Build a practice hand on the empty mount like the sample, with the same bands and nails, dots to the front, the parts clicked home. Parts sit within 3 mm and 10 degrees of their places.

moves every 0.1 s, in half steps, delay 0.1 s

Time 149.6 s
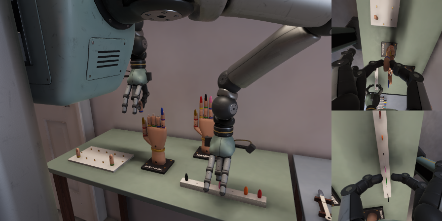C516 R541604399497600493458492410016t500482629i523602629m500516630r477603629e584486362 L479551451498600497544503590008t500513643i523423645m500488645r477423645e416450470

L563484487
L539502491
L515518496
L499516498
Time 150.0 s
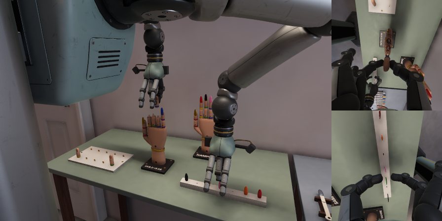C516 R541604399496600493458492410016t500482629i523602629m500516630r477603629e584486362 L491548449498600497544503590008t500513643i523423645m500488645r477423645e424451467

hold
L498498499
hold
hold
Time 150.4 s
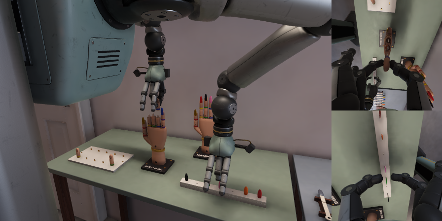C516 R541603400497600493458492410016t500482629i523602629m500516630r477603629e584486362 L492551449499600497544503590008t500513643i523423645m500488645r477423645e425452467

hold
R496498501 L494500500
R494498502 L492500500
hold
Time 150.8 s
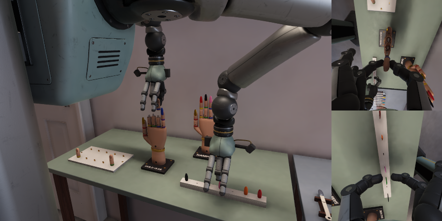C516 R541604400496600493458492410016t500482629i523602629m500516630r477603629e584486362 L492551449499600497544503590008t500513643i523423645m500488645r477423645e425452467

hold
L498498499
hold
hold
Lt500469481m500548460
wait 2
L498504499496502501500
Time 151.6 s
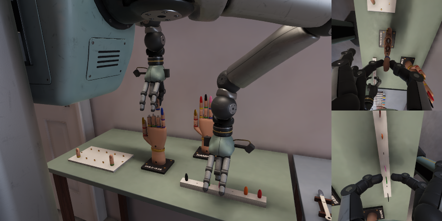C516 R541604400497600493458492410016t500482629i523602629m500516630r477603629e584486362 L491551449499600497544503590008t500513643i523423645m500488645r477423645e425452467

L498512501495504504500
L498520501495504504500
L496526501495504504500
L496522501
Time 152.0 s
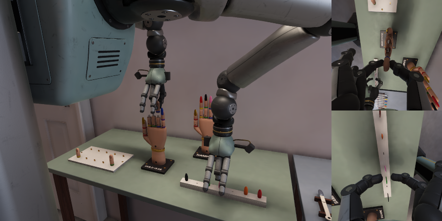C516 R541604400496600493458492410016t500482629i523602629m500516630r477603629e584486362 L491554449496600494546507589008t500513643i523423645m500488645r477423645e426454467

L498514499
L498506499
L498502499
hold
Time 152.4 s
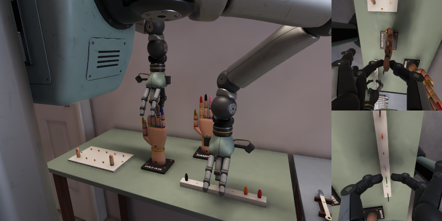C516 R541604400497600493458492410016t500482629i523602629m500516630r477603629e584486362 L491557449495600493546508588008t500513643i523423645m500488645r477423645e427456467

hold
L496502499
L496508499
L498514499
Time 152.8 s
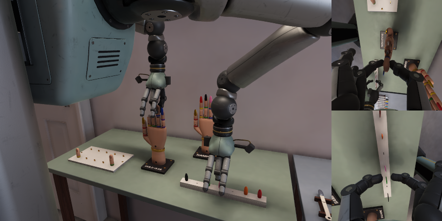C516 R541604400496600493458492410016t500482629i523602629m500516630r477603629e584486362 L491558449496600493546508588008t500513643i523423645m500488645r477423645e427457467

L498518499
L496522499
L496524499t500468480m500547462
hold
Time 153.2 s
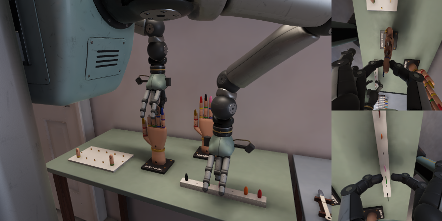C516 R541603400497600493458492410016t500482629i523602629m500516630r477603629e584486362 L492559449496600493546508588008t500513642i523423645m500487645r477423645e428458468

hold
hold
L494512500
L493504498
R498498501 L495498497e503492497
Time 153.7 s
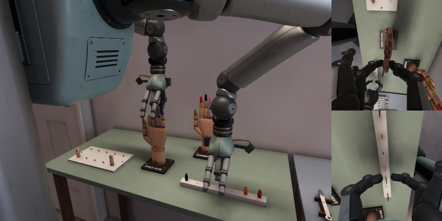C516 R541604400497600493458492410016t500482629i523602629m500516630r477603629e584486363 L492559449496600493546508588008t500512642i523423645m500487645r477423645e428458468

L496492499
hold
hold
hold
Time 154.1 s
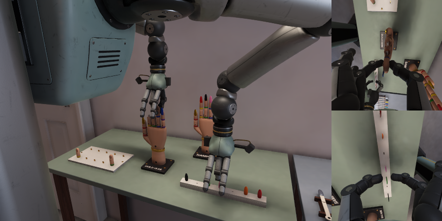C516 R541604400496600493458492410016t500482629i523602629m500516630r477603629e584486362 L491559449495600493546509588008t500512642i523423645m500487645r477423645e428456467

hold
R498510499 L498494499t500475486m500539475
R498524499500498500500t500502500m500498500 Lt500491496m500515494
R498530499t500505500m500495500 Lt500499500m500501500
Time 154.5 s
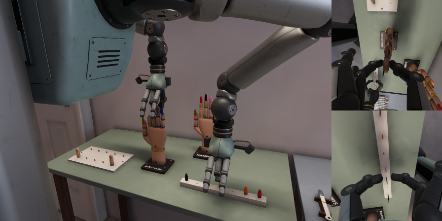C516 R541606400496600493458492410015t500483629i523602629m500516630r477603629e583487363 L491558449496600493546508588009t500513643i523423645m500486646r477423645e428456467

R498526499 Lt500499500
R498514499t500504500m500495500
R498504499t500503500m500495500 Lt500498499
Rt500503500m500495500
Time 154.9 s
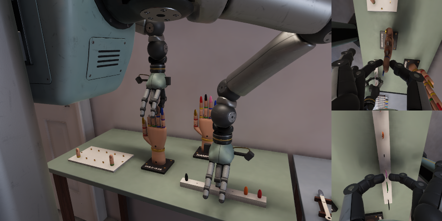C516 R541610400496600493458492409006t500487629i523602629m500511631r477603629e583490364 L491558449496600493546508588013t500515644i523423645m500485646r477423645e428456467

Rt500504500m500495500 Lt500497498m500504498
Rt500504500m500496500 Lm500505498
Rt500500499m500499499 Lt500496498
Rt500504496i500497502m500491493r500497503 Lm500506498
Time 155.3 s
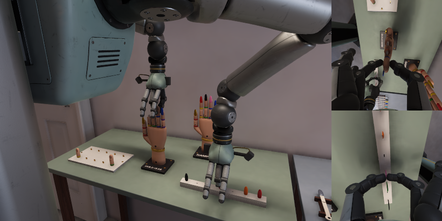C516 R541610400496600493459492409000t500490629i523602629m500507631r477603629e583490364 L491558449496600493546508588013t500515643i523423645m500485646r477423645e428456467

Rt500510492i500495505m500483487r500494505 Lt500495498
Rt500514490i500494505m500478483r500494505 Lm500507498
Rt500513491i500494505m500479484r500494505
R498496501i500492506m500478484r500494505 L496494499t500497498m500505498
